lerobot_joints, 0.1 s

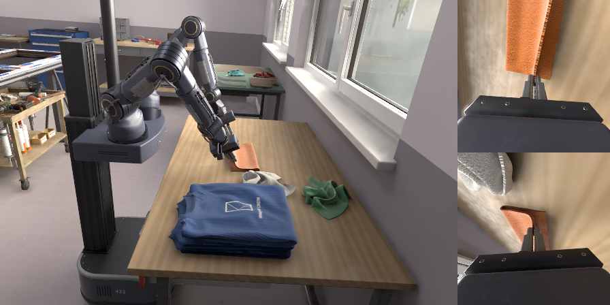R joints 30 46 23 116 23 -2 43, 496 -149 853, 43 45 -78, -89 6 -46, 3. L joints -27 49 -23 118 -7 -10 -70, 493 107 850, 46 -14 -87, -89 -8 -46, 3. Torso joints 541. Base. Camera 425 -1348 1421, 4 91 -41, 100 -1 7
{"right_j1.pos": 30.0, "right_j2.pos": 45.8, "right_j3.pos": 23.4, "right_j4.pos": 115.9, "right_j5.pos": 23.1, "right_j6.pos": -2.4, "right_j7.pos": 42.5, "right_grip.pos": 3, "left_j1.pos": -26.7, "left_j2.pos": 49.0, "left_j3.pos": -23.3, "left_j4.pos": 117.8, "left_j5.pos": -7.4, "left_j6.pos": -9.6, "left_j7.pos": -70.0, "left_grip.pos": 3, "t1.pos": 541.5, "forward.pos": 0.0, "left.pos": 0.0, "turn_left.pos": 0.0}

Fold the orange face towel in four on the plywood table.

{"right_j1.pos": 33.5, "right_j2.pos": 48.8, "right_j3.pos": 26.1, "right_j4.pos": 117.3, "right_j5.pos": 21.1, "right_j6.pos": -6.9, "right_j7.pos": 41.2, "right_grip.pos": 0, "left_j1.pos": -26.4, "left_j2.pos": 51.2, "left_j3.pos": -23.6, "left_j4.pos": 119.5, "left_j5.pos": -7.1, "left_j6.pos": -15.0, "left_j7.pos": -69.9, "left_grip.pos": 5, "t1.pos": 541.5, "forward.pos": 0.0, "left.pos": 0.1, "turn_left.pos": 0.0}
